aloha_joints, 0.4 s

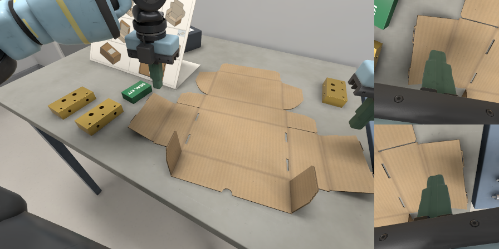R joints 130 37 -85 84 -84 101 -133, 580 -229 98, 0 -1 -100, 1 -100 1, 0. L joints 130 38 -85 85 96 -101 49, 574 233 97, -1 0 -100, 1 -100 0, 0. Torso joints 333. Base. Head 19 47. Camera 212 26 373, 65 22 -73, 32 -95 0
[2.268, 0.671, -1.482, 1.492, 1.673, -1.764, 0.849, 0.00, 2.274, 0.653, -1.489, 1.469, -1.473, 1.758, -2.325, 0.00, 0.333, 0.000, 0.000, 0.000, 0.331, 0.820]

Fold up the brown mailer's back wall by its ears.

[2.193, 0.514, -1.506, 1.176, 1.585, -1.690, 0.678, 0.00, 2.210, 0.491, -1.531, 1.144, -1.545, 1.674, -2.500, 0.00, 0.332, 0.000, 0.000, 0.000, 0.329, 0.820]
